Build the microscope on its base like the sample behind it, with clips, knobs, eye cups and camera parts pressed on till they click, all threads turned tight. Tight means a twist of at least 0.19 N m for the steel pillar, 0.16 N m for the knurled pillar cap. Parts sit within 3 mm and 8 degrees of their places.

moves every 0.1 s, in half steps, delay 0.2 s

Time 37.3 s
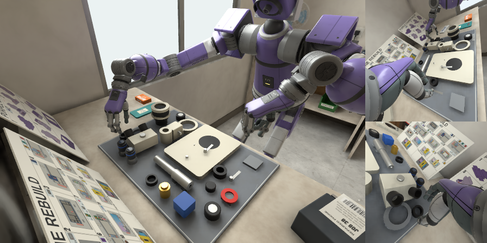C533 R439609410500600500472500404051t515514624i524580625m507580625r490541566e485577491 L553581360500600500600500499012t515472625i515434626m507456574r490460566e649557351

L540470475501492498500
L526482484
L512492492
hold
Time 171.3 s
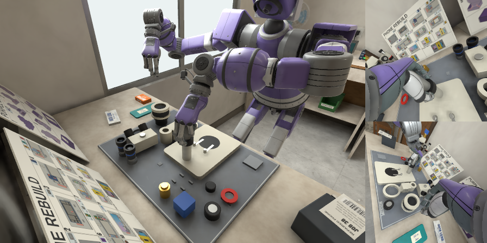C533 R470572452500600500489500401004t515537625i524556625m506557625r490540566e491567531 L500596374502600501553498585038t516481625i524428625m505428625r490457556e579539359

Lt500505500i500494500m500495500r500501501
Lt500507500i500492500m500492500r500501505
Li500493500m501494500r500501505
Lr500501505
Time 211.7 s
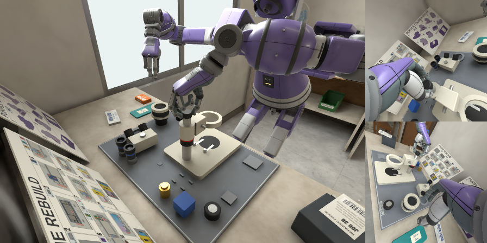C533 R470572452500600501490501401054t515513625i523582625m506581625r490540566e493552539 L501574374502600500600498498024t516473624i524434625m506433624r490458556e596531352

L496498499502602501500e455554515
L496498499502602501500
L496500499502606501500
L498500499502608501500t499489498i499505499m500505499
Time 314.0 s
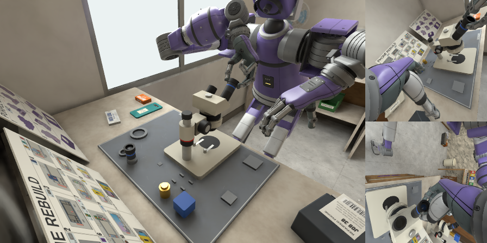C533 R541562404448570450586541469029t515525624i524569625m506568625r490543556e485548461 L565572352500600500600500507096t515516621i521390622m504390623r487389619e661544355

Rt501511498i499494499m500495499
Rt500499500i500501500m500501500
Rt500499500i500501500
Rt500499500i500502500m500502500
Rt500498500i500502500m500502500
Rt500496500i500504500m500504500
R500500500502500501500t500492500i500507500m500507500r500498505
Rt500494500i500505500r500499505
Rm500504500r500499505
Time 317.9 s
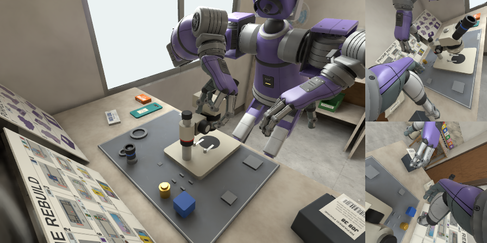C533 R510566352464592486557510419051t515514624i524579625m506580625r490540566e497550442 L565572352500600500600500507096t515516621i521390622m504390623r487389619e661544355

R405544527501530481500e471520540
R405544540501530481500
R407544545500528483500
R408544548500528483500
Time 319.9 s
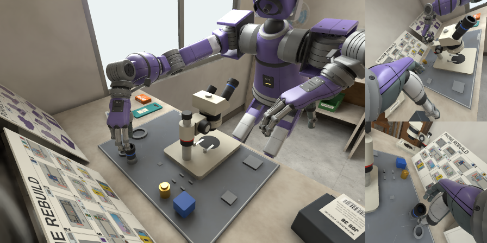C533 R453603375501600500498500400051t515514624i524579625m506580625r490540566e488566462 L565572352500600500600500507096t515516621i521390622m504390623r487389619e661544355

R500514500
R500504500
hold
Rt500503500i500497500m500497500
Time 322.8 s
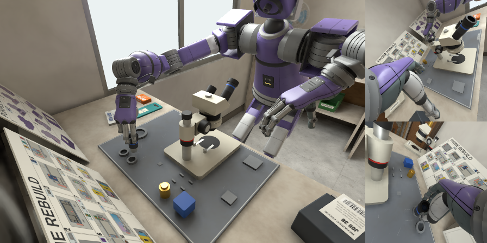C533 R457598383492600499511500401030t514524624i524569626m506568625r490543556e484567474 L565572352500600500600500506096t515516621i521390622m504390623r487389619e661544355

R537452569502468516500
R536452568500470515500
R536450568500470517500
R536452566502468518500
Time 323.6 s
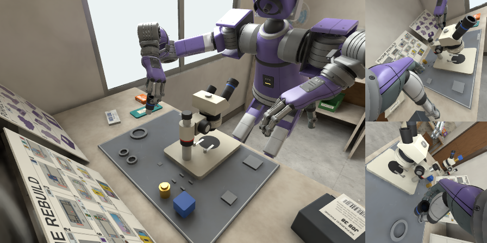C533 R473577412466594489554510416029t514524624i525568625m507568625r490544556e480561500 L565572352500600500600500507096t515516621i521390622m504390623r487389619e661544355

R555458541502468518500
R560460534502468518500
R562462527500468517500
R567464520500468517500
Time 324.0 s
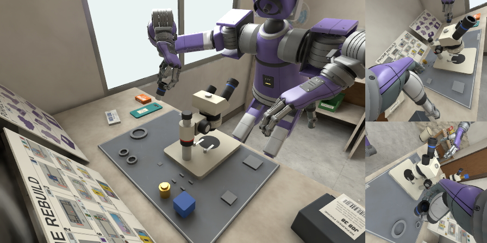C533 R484568421458589481569518430029t515524624i525568625m507568625r490544556e480557507 L565572352500600500600500507096t515516621i521390622m504390623r487389619e661544355

R571468515502470518500t504531490i497483495
R576470509502470518500
R578472503500470517500
R582474498500468517500
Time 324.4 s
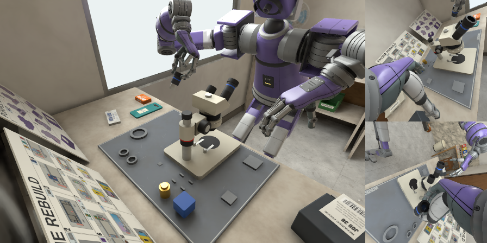C533 R500560424451582470580529448029t515524624i524568625m507568625r490544556e479553503 L565572352500600500600500507096t515516621i521390622m504390623r487389619e661544355

R584474494502468518500
R585474493502470518500
R585476493500470517500
R576482493500470515500
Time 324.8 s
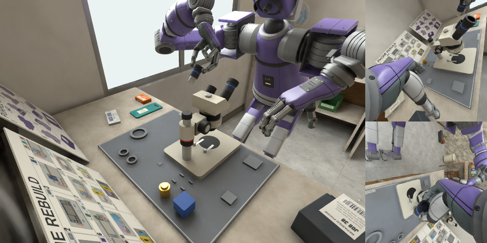C533 R518554422448575459585541468029t515524624i524568625m507568625r490544556e478547489 L565572352500600500600500507096t515516621i521390622m504390623r487389619e661544355

R562490495500472515500
R548504493500480511500
R533516492500488506500e507494471
R514526491e502510490
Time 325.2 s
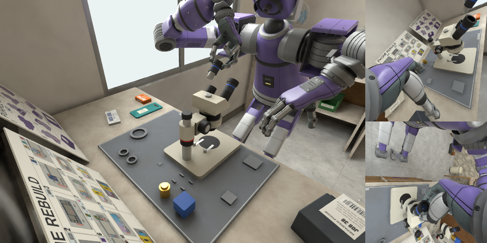C533 R532552421449569449585550484029t515524624i524568625m507568625r490544556e480541475 L565572352500600500600500507096t515516621i521390622m504390623r487389619e661544355

R503528493e499516502
R499518497
hold
hold
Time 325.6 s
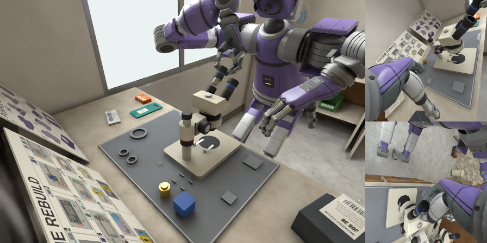C533 R534557419450569448585551486029t515524624i524568625m507568625r490544556e480543474 L565572352500600500600500506096t515516621i521390622m504390623r487389619e661544355

hold
R497500497
R496504494
R494506493
R494506493
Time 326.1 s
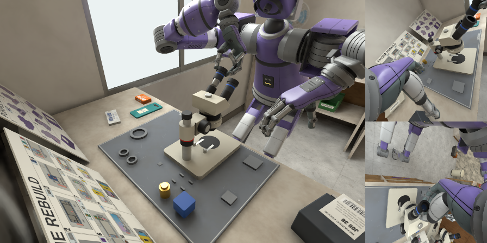C533 R533558419450569448585551486029t515524624i524568625m507568625r490544556e480544474 L565572352500600500600500507096t515516621i521390622m504390623r487389619e661544355

R493506495
R495508496
R496508494
R494508493
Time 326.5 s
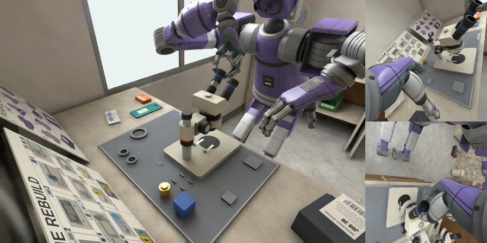C533 R532559417450569448585551486029t515524624i524568625m507568625r490544556e480546475 L565572352500600500600500507096t515516621i521390622m504390623r487389619e661544355

R494506493
R495506496
R495508496
R494508493
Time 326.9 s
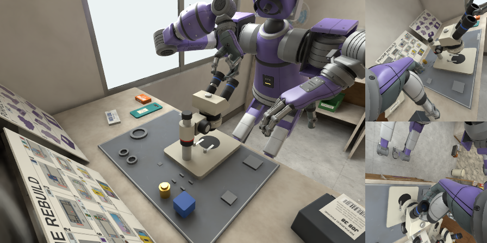C533 R531561416450569448585551486029t515524624i524568625m507568625r490544556e480547476 L565572352500600500600500507096t515516621i521390622m504390623r487389619e661544355

R494508493
R495506496
R497504497
R500500500
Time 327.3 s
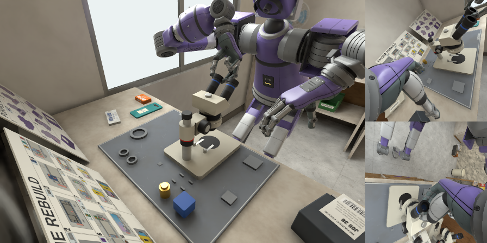C533 R530563415450569448585551486029t515524624i524568625m507568625r490544556e480549476 L565572352500600500600500507096t515516621i521390622m504390623r487389619e661544355

hold
hold
hold
hold
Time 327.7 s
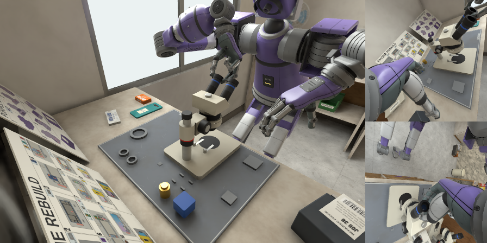C533 R530562415450569448585551486029t515524624i524568625m507568625r490544556e480549476 L565572352500600500600500507096t515516621i521390622m504390623r487389619e661544355

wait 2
Li501501500r500503501
Lt500499501i502502501m501501501r500522501
Lt500497502i502503502m501502502r501558486
Lt500496502i502503502m502503502r502563460
Lm501503501r502542447
hold
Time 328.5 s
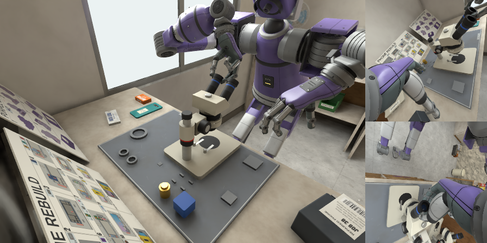C533 R530562415450569448585551486029t515524624i524568625m507568625r490544556e480549476 L565572352500600500600500507096t515514622i523392624m505392625r488447604e661544355

Rt504531489m499486495
hold
Rt503522494i498488497m499490497 L496502499t500497501i500503501m500504500
Rt501507499i499496499m500497499 L481508493500494500500t500492501i500509501m500509500
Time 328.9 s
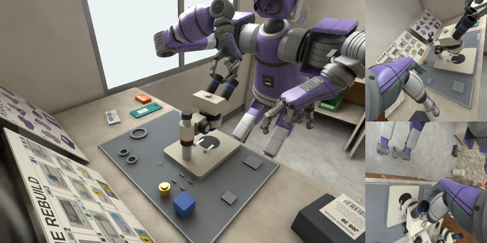C533 R530562415450569448585551486029t515524624i524569625m506568625r490544556e480549476 L565572352500600500600500507096t515512623i524394624m506394625r490460567e661544355

Rt499499500i500501500m501500500 L460516486500488500500t500489501i500511501m500513500
Rt499499500m501501500 L434528476500480500500t500488500i500512500m500513500
Rt499499500i500502500m500502500 L416536469500474500500t500489500i500511500m500512500
Rt500498500i500502500m500502500 L406540467500472500500t500492500i500506500m500506500
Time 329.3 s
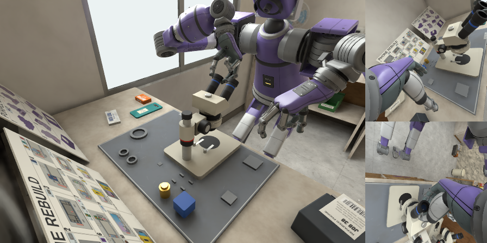C533 R530562415450569448585551486033t516521625i524570626m507569625r490544556e480549476 L557575349500600501599500515079t515500624i524406625m506407625r490460567e653546352

Rt500494500i500506500m500506500r500499502 L404542466497472501500t500489500i500505500m500506500r500499498
Rt500493500i500507500m500508500r500498506 L404544466497470501500t500497500i500502500m500502500r500499500e403514483
Rt500495500r500497507 L402542465499470502500t500495500i500502500m500503500
Rt500498500r500498506 L401540463499470502500t501483498i500509500m500509499r500500498
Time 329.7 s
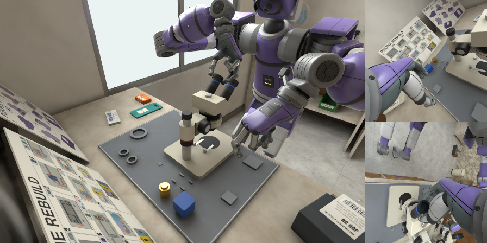C533 R530563415450569448585551486044t515516625i524576626m507576626r490542558e480549476 L536585342500600501593499536060t515489624i523414625m506415625r490460565e633550347

R502496501r500499504 L403542464497470501500t499500500i500502500m500502500r501500500
R509486510r500500503 L404542466497470501500t500505500
R515474521t500501500 L404542466497470501500r500500501
R508466529500502500500 L414540468498472499500i500499500
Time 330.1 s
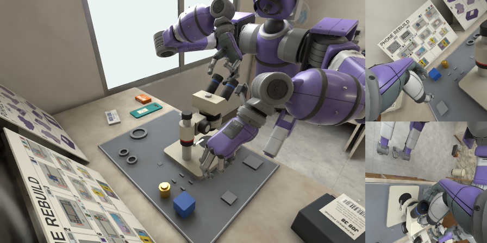C533 R530561416450569448585551486049t515514625i524579626m507579626r490540565e480547476 L515593334500600501583500555053t515486624i523418626m506419625r490460566e611555347

R496466533501506498500 L427538473498474499500t500501500
R486476531500516489500 L451534483497484501500e446506522
R478488528500526483500 L472528489
R473496530500532483500 L490516494
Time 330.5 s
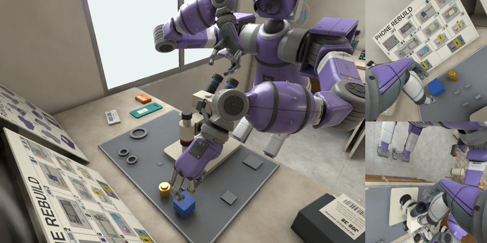C533 R530555423449570450585548481048t515515625i524579626m507579626r490540566e479543480 L500602329501600501573499569057t515489624i524417626m506418625r490460566e593557353

R469498535498532482500
R467496539498532482500
R465496540498532482500
R463498539500532483500
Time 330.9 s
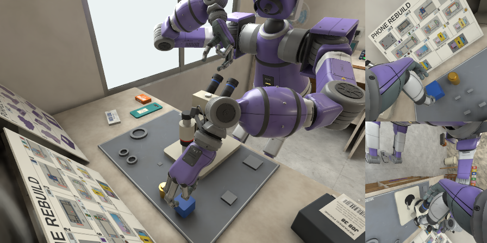C533 R524554430449577462584537460048t515515625i524579626m507579626r490540566e478544493 L498604328500600500572500569057t515489624i524417626m506418625r490460566e591558353

R461500538501530481500
R461500534498530482500
R460502531498532482500
R456506530500532483500
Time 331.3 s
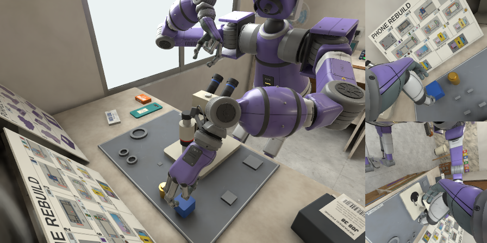C533 R515554439452584473577525441048t515515625i524579626m507579626r490540566e480547511 L498604328500600500572500569057t515489624i524417626m506418625r490460566e592558353

R455508527500532483500
R456510524498532482500
R456512519498532482500
R453512516500532483500
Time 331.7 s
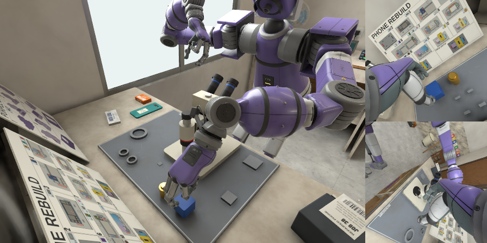C533 R506556445459590484563515424048t515515625i524579626m507579626r490540566e485547526 L498604328500600500572500569057t515489624i524417626m506418625r490460566e592558353

R452514513500530483500
R453518511498530482500
R451520509498532482500
R450520506498532482500
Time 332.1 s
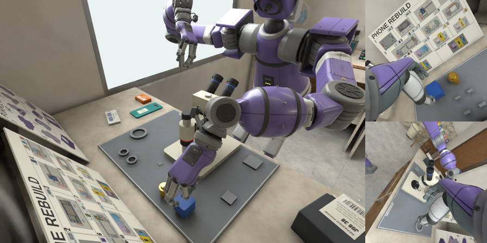C533 R496559449469595492545507411048t515515625i524579626m507579626r490540566e491546537 L498604328500600500572500569057t515489624i524417626m506418625r490460566e592558353

R449520504498530482500
R447524503500532483500
R447524503500532483500
R448524505498530484500
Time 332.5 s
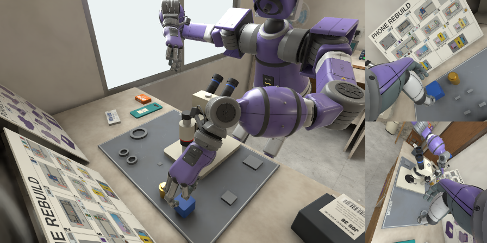C533 R485564450482598498522502402048t515515625i524579626m507579626r490540566e494544541 L498604328500600500572500569057t515489624i524417626m506418625r490460566e592558353

R448524505498530484500
R453520505500528485500
R458518503501526487500
R470516501500520489500
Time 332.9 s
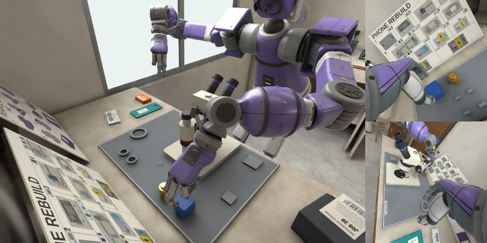C533 R475569451495600500500500400048t515515625i524579626m507579626r490540566e495544542 L498604328500600500572500569057t515489624i524417626m506418625r490460566e592558353

R482512502500512494500
R491504501
hold
hold
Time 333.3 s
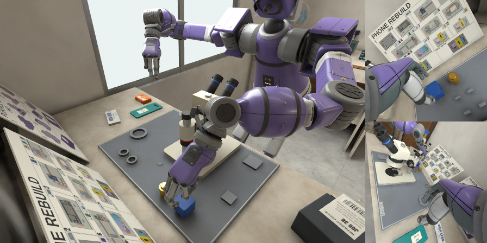C533 R470572452500600500489500401048t515515625i524579626m507579626r490540566e494545542 L498604328500600500572500569057t515489624i524417626m506418625r490460566e592558353

L500502500
L500512500
L500526500
L500534500
L500538500
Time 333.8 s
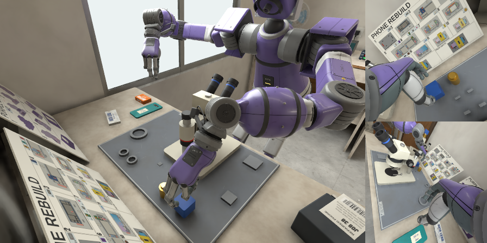C533 R470572452500600500490500401048t515515625i524579626m507579626r490540566e494545542 L498606328500600500572500569057t515489624i524417626m506418625r490460566e591559354

L500534500
L500526500
L500514500
hold
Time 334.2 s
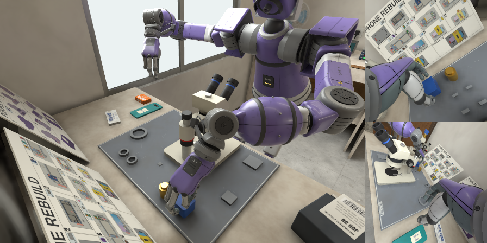C533 R470572451500600500490500401048t515515625i524579626m507579626r490540566e494545542 L498613328500600500572500569057t515489624i524417626m506418625r490460566e591563355

hold
Lt500497500i500503500m500503500
Lt500494500i500505500m500505500
hold
Lt500495500i500505500m500505500
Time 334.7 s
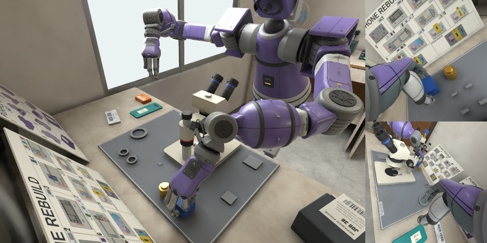C533 R470572451500600500490500401048t515515625i524579626m507579626r490540566e494545542 L498614328500600500572500569052t515487624i523419626m506420625r490460566e591563355

Lt500496500i500505500m500505500
Lt500496500i500505500m500505500
Lt500496500i500505500m501500500
Lt500493499i500504499m500503499
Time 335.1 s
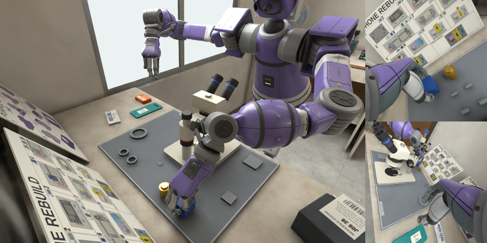C533 R470572451500600500490500401048t515515625i524579626m507579626r490540566e494545542 L498614328500600500572500569042t515482624i524425626m506425625r490460566e591563355

Lt502474493i499512497m500512496r500500498
Lt504458484i498521494m499521492r500500497
Lt505454480i497524493m499523491r500500497
Lt505454480i497526492m499525491r500500497
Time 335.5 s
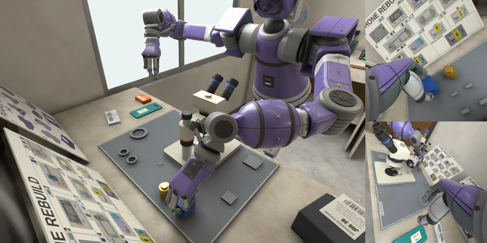C533 R470572451500600500490500401048t515515625i524579626m507579626r490540566e494545542 L498614328500600500572500569038t515479624i524426625m506426625r490459564e591563355

Lr500500497
hold
Lr500499497
L500498500
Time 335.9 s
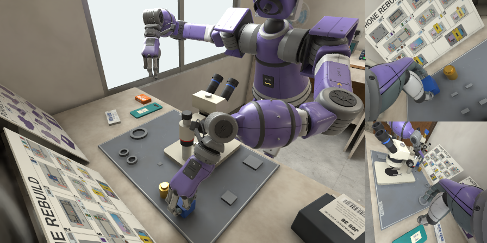C533 R470572451500600500490500401048t515515625i524579626m507579626r490540566e494545542 L498614328500600500572500569037t515479624i523427625m506427625r490459560e591563355

L500486500
L497472501r500499498
L487456512
L474446526
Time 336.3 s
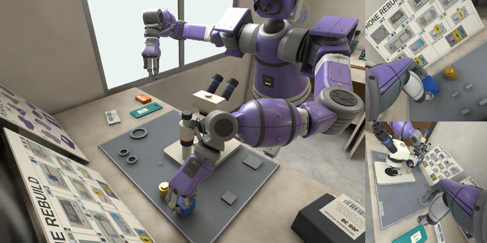C533 R470572451500600500490500401048t515515625i524579626m507579626r490540566e494545542 L498611328500600500572500569037t515479624i523427625m506427625r490458558e591562354

L459444538t506454479r500499499e461468512
L449456547e451470521
L452474545
L459490540499500497500
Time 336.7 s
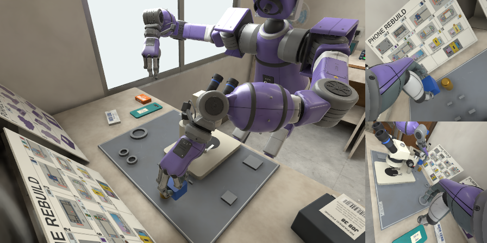C533 R470572451500600500490500401048t515515625i524579626m507579626r490540566e494545542 L490600335500600500572500569037t516479624i523427625m506427625r490457556e584556357

L477508521
L491518507500500500500
L500516500
hold
